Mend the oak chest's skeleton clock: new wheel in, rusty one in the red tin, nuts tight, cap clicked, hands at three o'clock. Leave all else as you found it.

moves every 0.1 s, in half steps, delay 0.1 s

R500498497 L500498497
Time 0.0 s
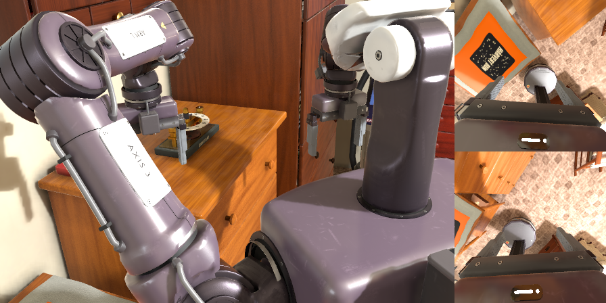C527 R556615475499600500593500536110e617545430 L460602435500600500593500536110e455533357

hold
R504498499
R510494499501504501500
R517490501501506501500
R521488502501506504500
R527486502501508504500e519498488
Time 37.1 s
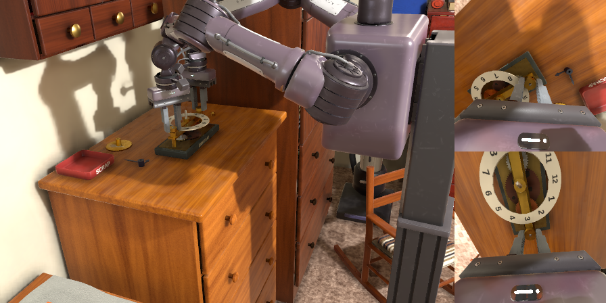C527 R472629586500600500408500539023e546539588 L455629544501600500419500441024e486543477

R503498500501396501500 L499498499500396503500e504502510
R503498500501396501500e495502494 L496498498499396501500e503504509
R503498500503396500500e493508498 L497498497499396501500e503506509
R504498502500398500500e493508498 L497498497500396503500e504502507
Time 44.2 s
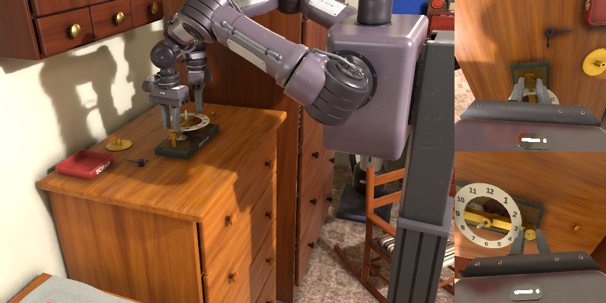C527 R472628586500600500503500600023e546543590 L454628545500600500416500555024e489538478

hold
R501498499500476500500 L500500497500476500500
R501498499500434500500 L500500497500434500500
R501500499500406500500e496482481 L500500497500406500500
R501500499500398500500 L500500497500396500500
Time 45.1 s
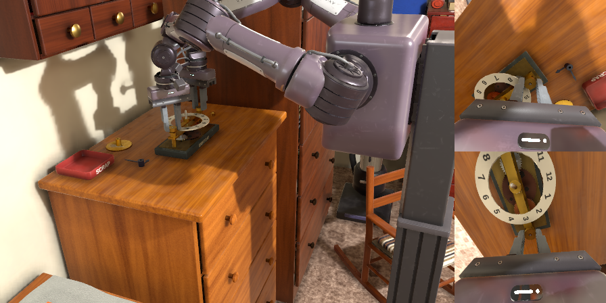C527 R472628586500600500412500547023e546538587 L455628545501600500414500450024e486543478

R503500497500396500500e494510500 L497500497500396503500e501504507
R503500497500396500500e493508498 L497500497499396501500e503506509
R503500497500396500500e494506497 L499500496500396500500e503504509
R503500497500396500500e494506497 L500500494500396500500e501504507
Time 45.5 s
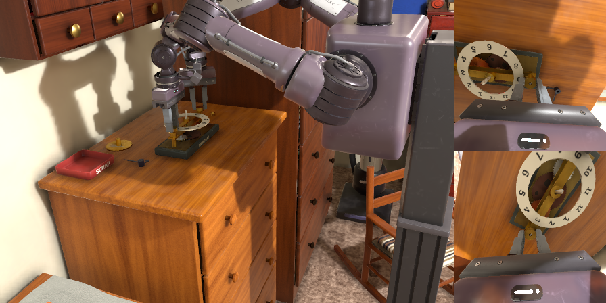C527 R472628586500600500404500472023e546539587 L454628545501600500475500403023e486543478

R503500497500396500500e493504496 L500500494499396501500e501506507
R503500497500396500500e493502496 L500500494499396501500e503506509
R503500497500396500500e494506497 L500500494499396501500e504502510
R503500497500396500500e493508498 L499500496500396500500e503506509
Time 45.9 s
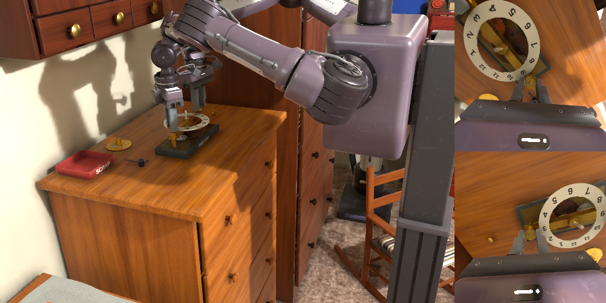C527 R472628586500600500453500412023e546539587 L454628545500600500550500414023e486543477

R504500499500396500500e494508497 L500500497500396500500e501508510
R503500497500396500500e494506497 L499500496500396500500e504504510
R503500497500398500500e494506497 L499500496500396500500e504502510
R504500499500398500500e493504496 L499500496499396501500e501506510
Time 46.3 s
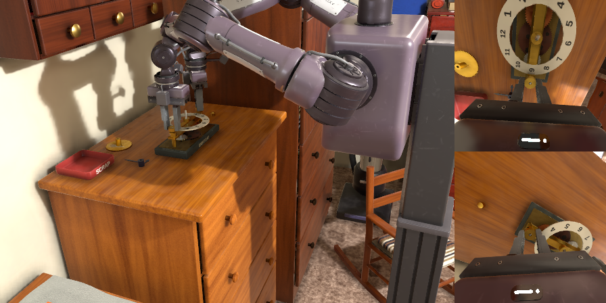C527 R472628586500600500529500404023e546539587 L455628545500600501597500474023e486543477

R504500499500396500500e495502494 L499500496499394501500e501508510
R504500499500396500500e493504496 L499500496500394500500e503506509
R504500499500396500500e492508497 L499500496500396500500e501504507
R503500500500396500500 L499500496500396500500e501504510
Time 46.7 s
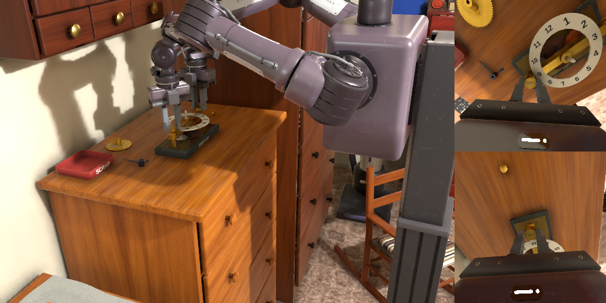C527 R472628586500600500588500453023e547538587 L455628545500600500586500551023e486543477

R503500500500420500500 L499500496500420500500
R503500500501462499500 L499500496499462501500
hold
L499500496500498500500
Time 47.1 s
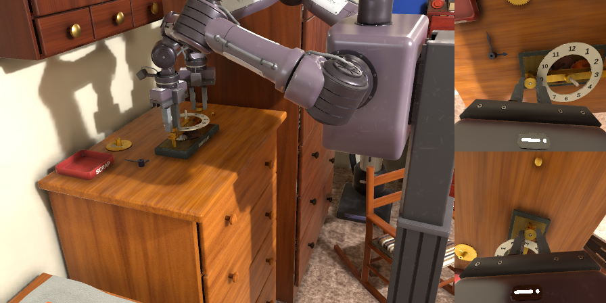C527 R472628586500600500600500497023e547537586 L455628545500600500555500584023e486544477

hold
hold
L501498499
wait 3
R503500500500500500510 L501498499500500500510
R501500499500500500509 L501498499500500500509
hold
hold
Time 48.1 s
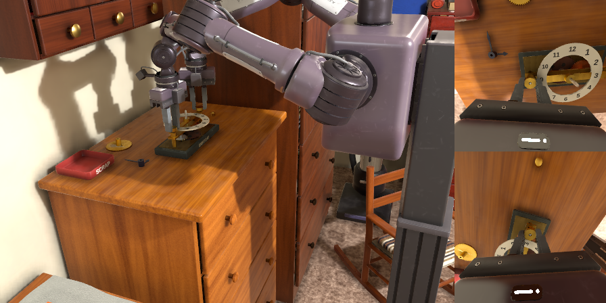C527 R472628586500600500600500497023e547537586 L455628545501600500554499584023e486544477

hold
L503500497
R504498496500516500500 L503500494500518500500
R504498496500556500500 L503500494500558503500
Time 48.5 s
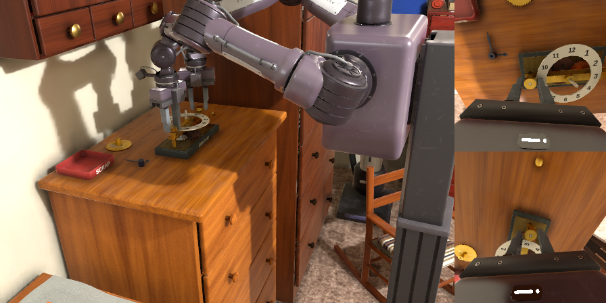C527 R472628586500600500600500497032e547537586 L454628545501600500554500584032e486544477

R504498499500590500500 L500500494500588503500
R503498500500602500500 L502500496500600500500e515482513
R501500499500604500500 L501500499500604500500
R503500497500604500500 L503498497500604500500
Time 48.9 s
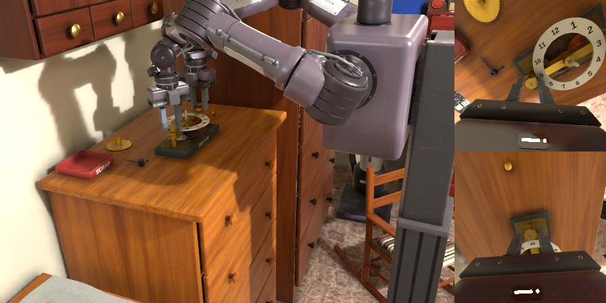C527 R472628586500600500582500443032e546540589 L454628544500600500591500541032e487541477

R504500499500604500500e492514500 L503498497500604500500e503502509
R503498497501604501500 L503498497500604500500e498512507
R502498496503602500500e492504491 L502500496500602500500
R503500497500602500500e492498488 L500498497500602500500e503504509
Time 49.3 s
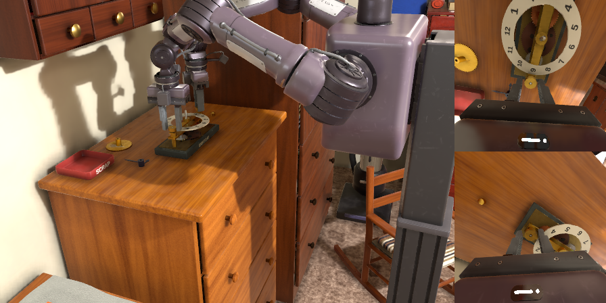C527 R472628586500600500518500402032e546544591 L454628545500600500593500464032e489539478

R501496499500604500500e492502491 L503498497500604500500e497510508
R504498499500604500500e492506494 L503500497500604500500e498510507
R503500497500604500500e492504494 L501500499500604500500e504506510
R503500497500604500500e493508496 L503500497500604500500e503504509
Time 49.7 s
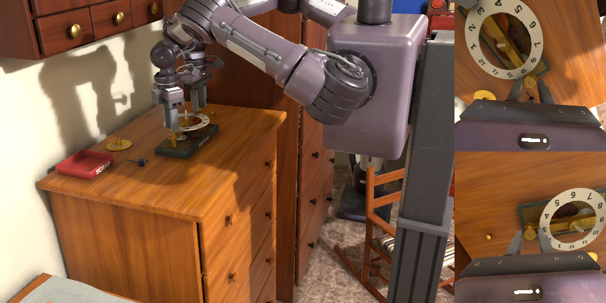C527 R472628586500600500443500418032e546543590 L454628545500600500541500409032e489539478

R503498497500604500500e492506494 L503498497500604500500e501504507
R504498499500604500500e493506496 L503498497500602500500e500508506
R501498499500604500500e493504493 L503498497500604500500e500508506
R501500499500602500500e492502491 L500500497501604499500e501506507
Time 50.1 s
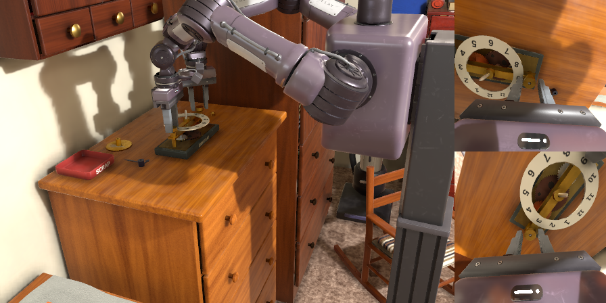C527 R472628586500600500402500482032e546543590 L454628545500600500464500407032e489538478

R503498497500602500500e493504493 L501498499501604499500e501504507
R503498497500604500500e493506496 L503498497500604500500e501506507
R504498499500604500500e492504494 L503498497500602500500e501506507
R504498499500604500500e492506494 L503500497500602500500e501504507
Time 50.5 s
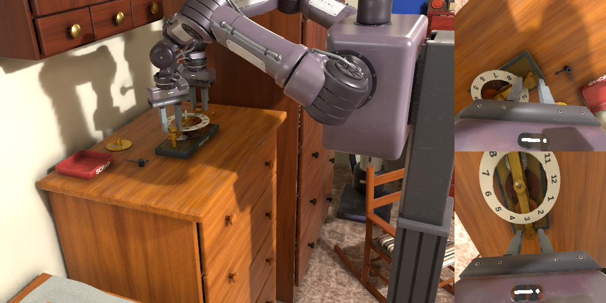C527 R472628586500600500418500557032e546543590 L454628545500600500409500459032e489538478

R503500497500604500500e492506494 L503500497500604500500e501506507
R503500497500604500500e492508494 L503500497500604500500e501508507
R503498497500588500500e492502491 L501498499500588500500e501508507
R503498497500548500500 L500498497500548500500
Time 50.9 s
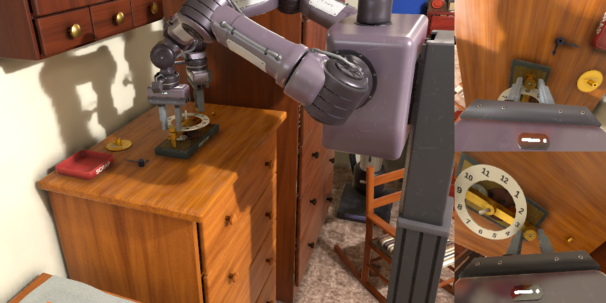C527 R472628586500600500482500598032e546543590 L454628545500600500407500536032e489538478

R503498497
hold
hold
R501498499500500500478 L503498497500500500478
hold
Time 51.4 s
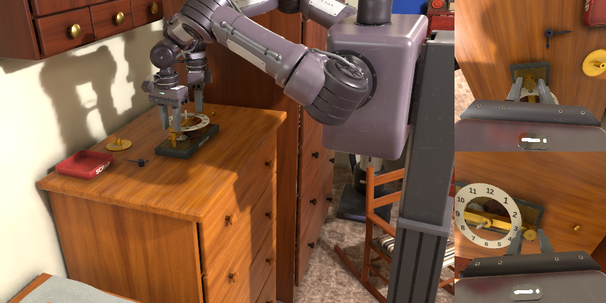C527 R472628586500600500503500600032e546543590 L454628545500600500416500554032e489538478

R503500497
hold
hold
hold
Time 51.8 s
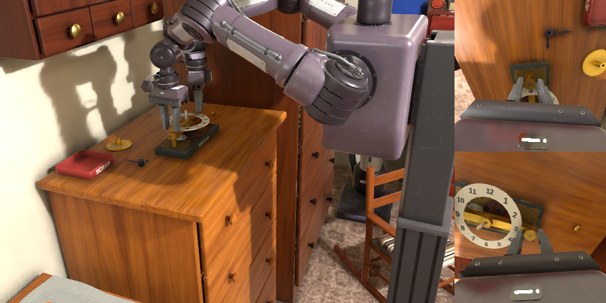C527 R472628586500600500503500600024e546543590 L454628544500600499416501555024e489538478

hold
hold
R503498497500482500500 L501500499501482501500
R503498497500442500500 L501500499501442501500
R503498497500410500500 L501500499501410501500
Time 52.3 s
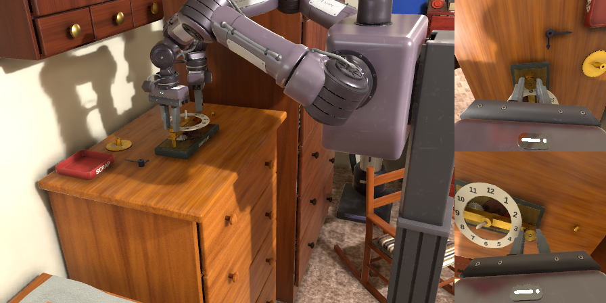C527 R472628586500600500498500600023e546543590 L454628544500600499413500550023e489539478

R503498497500400500500e495480480 L501500499501398501500
R503498497500398500500e496486484 L501500499501396501500e491522505
R501498499500396500500e495500491 L500498500501396501500e497512506
R501498499500396500500e493504496 L499498499501396501500e501508507
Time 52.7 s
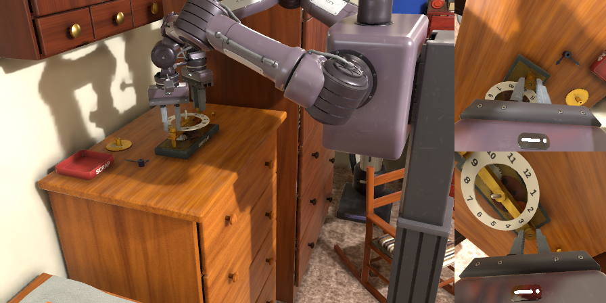C527 R472628586500600500433500574023e546539588 L455628544500600500402500481023e486543477

R501498499500396500500e493504496 L499498499501394501500e501506507
R501498499500396500500e496504496 L499498499501394501500e500504506
R503498500500396500500e496502496 L497498497499396501500e503504509
R503498500500396500500e496502496 L497498497499394501500e504502510
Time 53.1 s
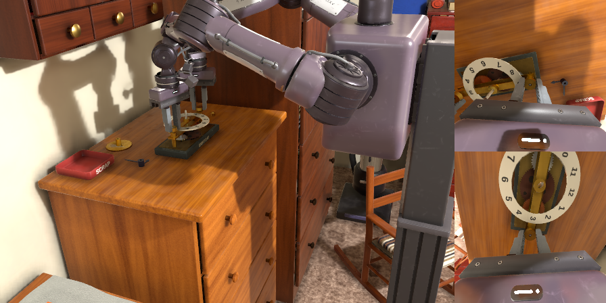C527 R472628586500600500400500504023e546539587 L455628545501600500444500417023e486543477

R503498500500398500500e494506497 L497498497500394503500e501506507
R501498499500398500500e494508497 L496498496499396501500e501506507
R501498499500396500500e494506497 L496498496499396501500e503502509
R501498499500396500500e493504496 L496498496499394501500e504500507
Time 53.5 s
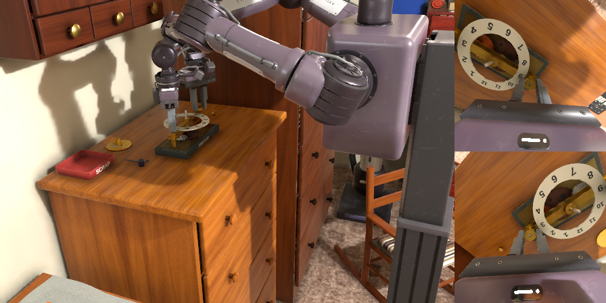C527 R472628586500600500426500433023e546539587 L455628545501600500519500402023e486544477

R501498499500396500500e495504494 L496498493499394501500e503504509
R501498499500396500500e495504494 L496498493499394501500e503504509
R501498499500396500500e496504496 L497498491499394501500e504502510
R501498499500398500500e494506497 L497498491499394501500e504502510
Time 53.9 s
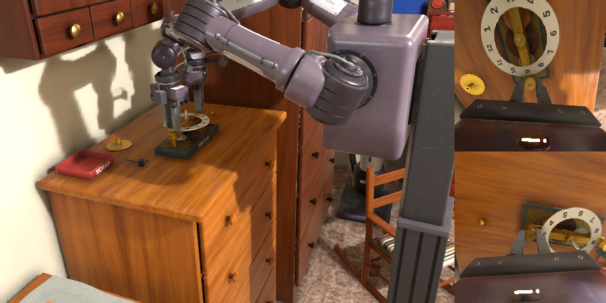C527 R472628586500600500496500400023e546539587 L455628545500600501583500444023e486543477

R501498499500398500500e493506498 L497498491497394500500e505504509
R501498499500396500500e493506496 L500498492497394500500e502506511
R501498499500396500500e493506496 L500498492497396500500e503506509
R501500499500396500500e493504496 L500498492499396499500e503504509
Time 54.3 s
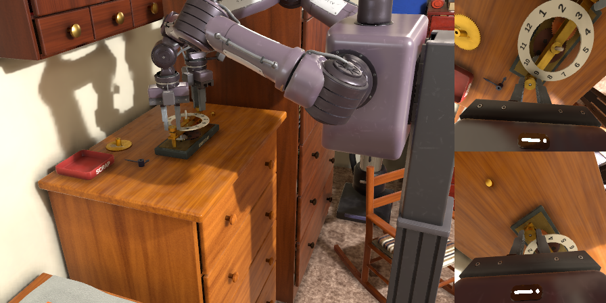C527 R472628586500600500567500426023e546539587 L454628545500600501598500519023e486543477

R501500499500396500500 L502498490499394499500e504500507
R501500499500412500500e493496487 L503498492499410499500e503504509
R501500499500452500500 L503498492499452499500
hold
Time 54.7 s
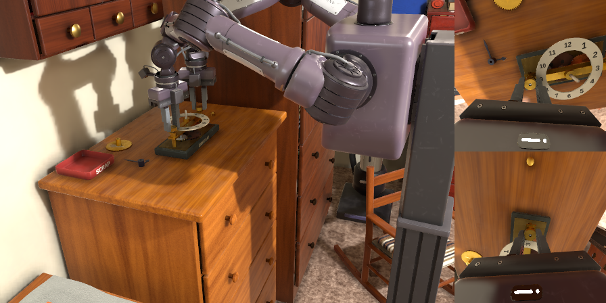C527 R472628586500600500600500491023e547537586 L454628545500600501560500580023e486543477

L504498493499498499500
hold
L502498496500500500500
hold
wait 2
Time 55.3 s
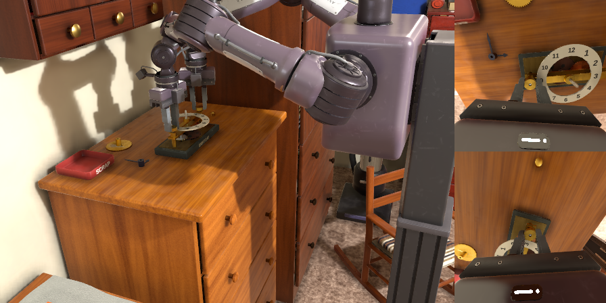C527 R472628586500600500600500497023e547537586 L454628545500600501555500584023e486543477

L503498497
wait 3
R503500497500500500510 L503498497500500500510
R503500497500500500509 L503498497500500500509
hold
hold
R503498497500506500500 L502500496500504500500
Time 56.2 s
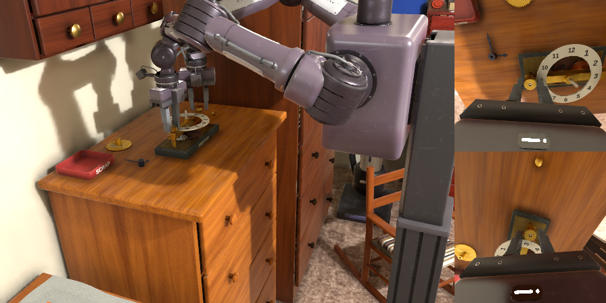C527 R472628586500600500600500497033e547537586 L454628545500600501555500584032e486543477

R501498499500540500500 L503500494500538500500
R501498499501580501500 L504498493499580499500
R503498497501600501500 L504498496499600501500
R504498499500602500500 L503498497500602500500
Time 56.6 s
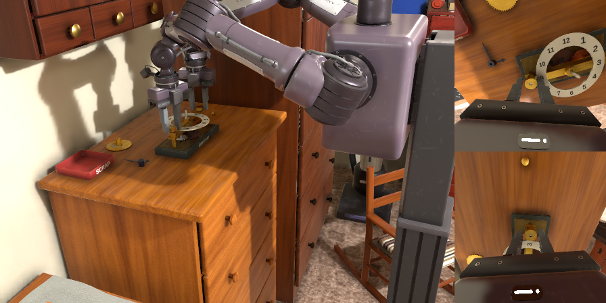C527 R472628586500600500594500467032e546539588 L454628545500600500577500564032e487542477

R504498499500604500500 L503498497500604500500
R504500499500604500500e492516500 L503500497500604500500e507496510
R503500497500604500500 L502498496500604500500e503504509
R502498496500602500500e490506493 L502500496500602500500e501506507
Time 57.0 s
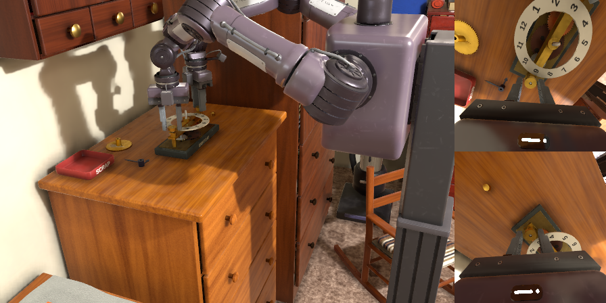C527 R472628586500600500544500410032e546543590 L454628545500600500600500491032e489538478

R501498499500602500500e493498490 L501500499500602500500e501506507
R501496499501604501500e493500493 L501498499500604500500e500508508
R503498497500604500500e495504494 L503498497500604500500e500508506
R503500497500604500500e493506493 L503498497500604500500e500506506
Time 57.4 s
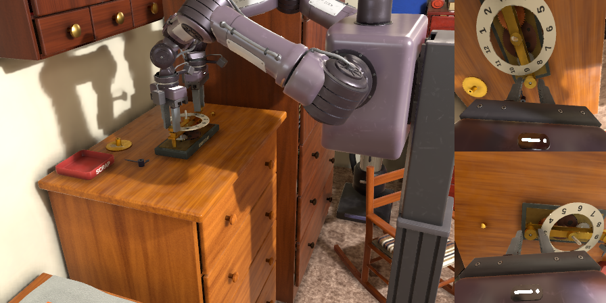C527 R472628586500600500468500405032e546543590 L454628545500600500564500423032e489538478

R503500497500604500500e492508494 L503498497500604500500
R503498497500604500500e493504493 L501498499500602500500e501504507
R504498499500604500500e493502493 L503500497501602499500e497512506
R503498497500604500500e492504494 L502500496501604499500e498508504
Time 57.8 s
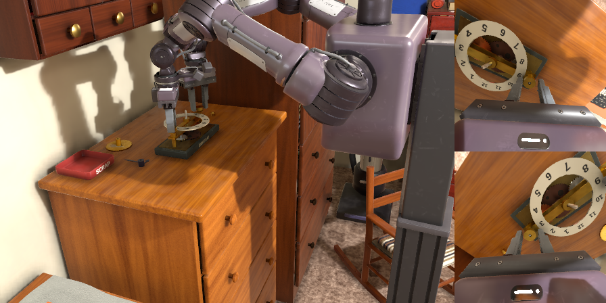C527 R472628586500600500410500456032e546543590 L454628545500600499491499400032e489538478

R503500497500604500500e492504494 L502500496500604500500e504504507
R501498499500602500500 L501498499501604501500e501506507
R503498497500602500500e492506494 L503498497500604500500e498508507
R504500499500604500500e493502493 L503498497500604500500e500508508
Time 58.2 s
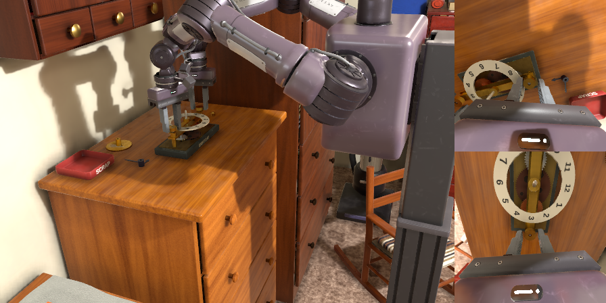C527 R472628586500600500405500532032e546544590 L454628545500600500423500436032e489538478

R503498497500604500500e492504494 L503500497500604500500e501506507
R503500497500604500500e492506494 L503500497500602500500e503504509
R501498499500604500500e492502491 L501498499500604500500e503504509
R504498499500598500500e493504493 L503498497500600500500e500508508
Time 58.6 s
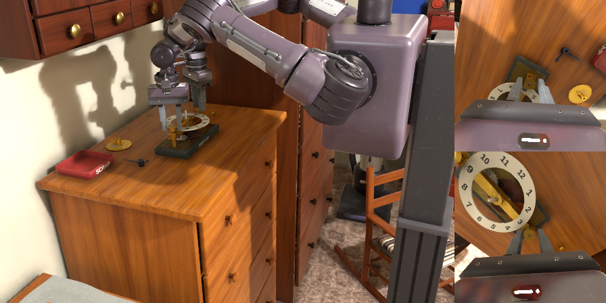C527 R472628586500600500456500590032e546543590 L454628545500600500400500509032e489538478

R503498497500564500500 L502498496500564500500
R503498497500524500500
L501500499500504500500
hold
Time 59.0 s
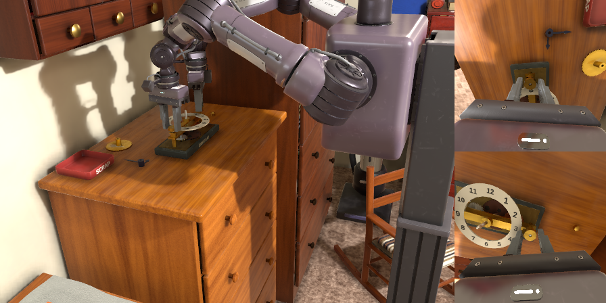C527 R472628586500600500503500600032e546544590 L454628544500600500416500554032e489538478

hold
R503500497500500500478 L503498497500498500478
hold
hold
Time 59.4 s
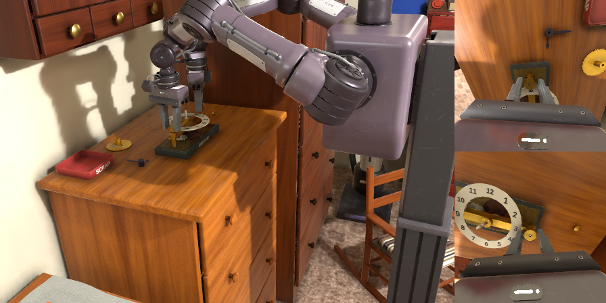C527 R472628586500600500503500600032e546544590 L454628545500600500416500554032e489538478

hold
hold
hold
R504498499500494500500 L503498497500496500500
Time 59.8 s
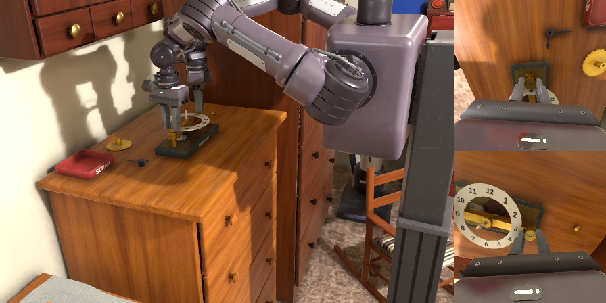C527 R472628586500600500503500600023e546544590 L454628545500600499416500554023e489538478

R503498497500458500500 L503498497500460500500
R503498497500416500500 L503498497501416501500
R503498497500396500500e498478480 L502498496501394501500
R504498499500392500500 L500498497501390501500
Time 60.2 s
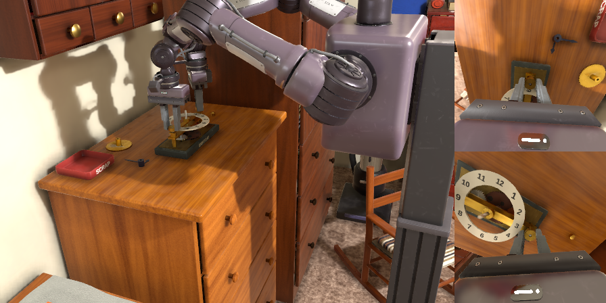C527 R472628586500600500471500596023e546542590 L455628545500600499403500525023e488540478

R504498499500390500500e495490486 L500498497500390500500e496516507
R503498500501390501500e495504494 L500498497500392500500e501504507
R503498500500390500500e493506496 L500498497501390501500e503502506
R503498500500392500500e493504496 L500498497500390503500e504502507
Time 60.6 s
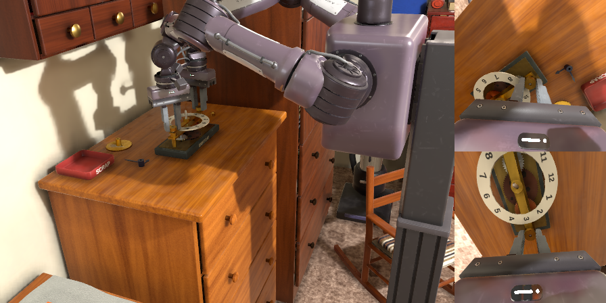C527 R472628586500600500410500543023e546539587 L455628545501600500416500446023e486543477

R503498500501392501500e494506497 L499498496499390501500e503504509
R503498500501392501500e493508498 L499498496500392500500e503504509
R503498500500390500500e493508498 L499498496499390501500e505502509
R503498500500390500500e493506498 L497498494499390501500e501506507
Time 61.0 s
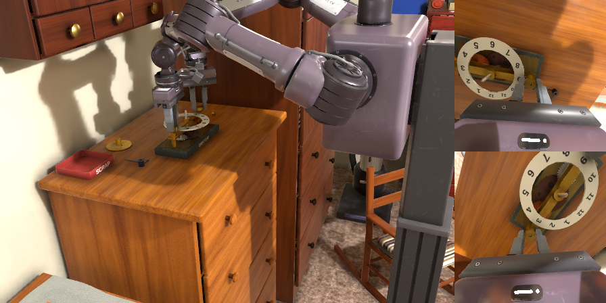C527 R472628586500600500407500463023e546539587 L455628545501600500483500401023e486543477

R503498500500390500500 L497498494499390501500e501508507
R503498500500392500500e495502494 L497498494499390501500e503504509
R503498500501392501500e494512503 L499498493499390501500e504502510
R503498500500392500500e494510500 L499498493499390501500e504502510
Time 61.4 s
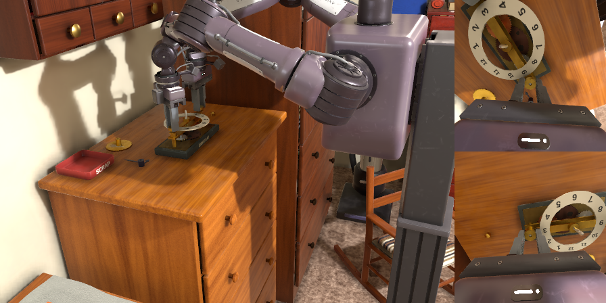C527 R472628586500600500464500407023e546538587 L455628545500600501561500421023e486543477

R503498500500390500500e493506496 L499498493497390500500e504504510
R503498500500390500500e494504497 L499498493497390500500e507502510
R503498500500392500500e494506497 L500498492499390501500e504502510
R501496499500392500500e494506497 L500498492500392500500e503504509
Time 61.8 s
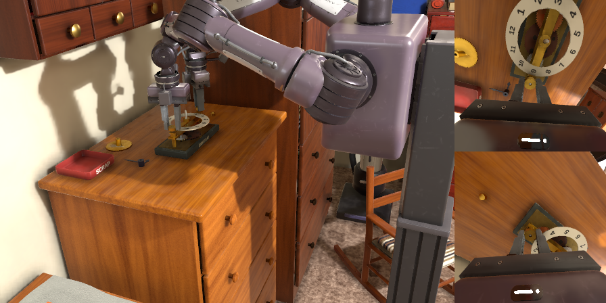C527 R472628586500600500545500411023e546539587 L455628545500600500600500492023e486543477

R501496499500390500500 L502496493499392499500e503506509
R503494497500390500500e493500493 L502496493499390499500e505502512
R503494497501390501500 L502496493500390500500
R503496497500396500500 L502494493499396501500e497516508
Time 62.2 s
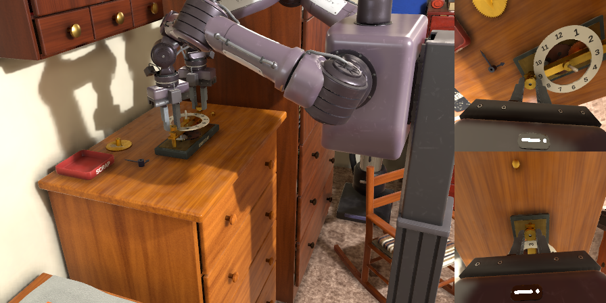C527 R472628586500600500596500473023e547538587 L454628545500600500573499568023e486543477

R503496497500432500500 L503496494500432500500
R503496497 L503498494500474500500
R503498497500496500500
R503498497
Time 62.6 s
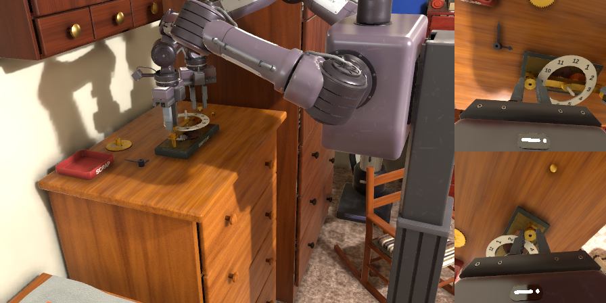C527 R472627586500600500597500523023e547535585 L454627545500600501530500595023e485545476

hold
R503496497 L503496494
R503486497 L503484494e511488512
R504472499501504501500 L504470493500506500500e515474508
R510466510501518501500 L513466479500520500500e510470490
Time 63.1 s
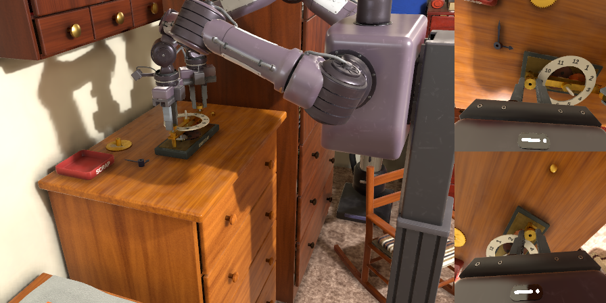C527 R472626586500600500597500523023e547535585 L454626545500600500530500595023e486543477

R515470522500536500500 L522474465500536500500
R520492539500558500500 L532500446500558500500
R525516550500574500500 L538528432500576500500
R524546546500568500500 L541554432500576500500
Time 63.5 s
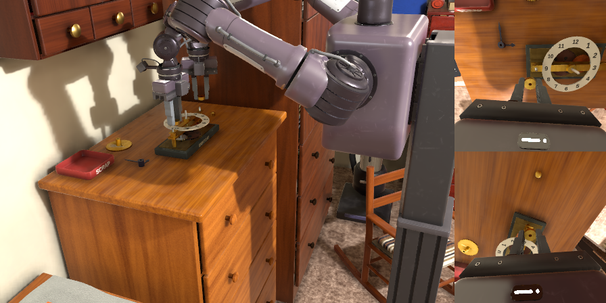C527 R474621591499600500600501496023e550534588 L459622538500600500555500584023e485537468

R520566536500552500500 L536568442500566500500
R516578526500540500500 L526568460499544499500
R511576520500530500500e492556524 L513558479499522499500
R508564512500518500500e489556518 L506552492500510500500
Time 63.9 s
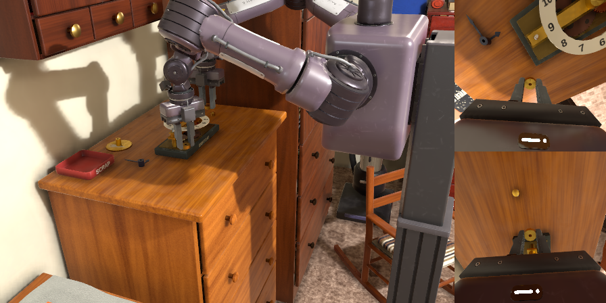C527 R478635600500600500589500455023e552543596 L466635526500600500587500549023e481539457

R505548506500508500500e490544510 L504548496
R503528500 L503534497
R503514497 L501518499
L503506497
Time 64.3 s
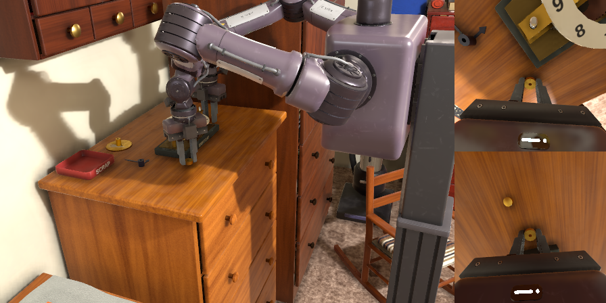C527 R479646602500600500585500447023e551551599 L466646525500600500589500545023e479544457

R503500497
hold
hold
hold
R503498497500500500513 L501498499500500500511
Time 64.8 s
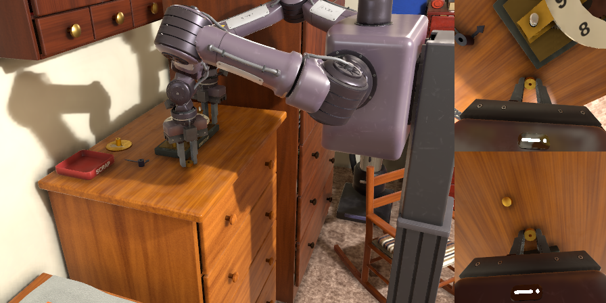C527 R479647602500600500585500448023e551552599 L466647525500600500589500545023e479544458

hold
hold
hold
hold
hold
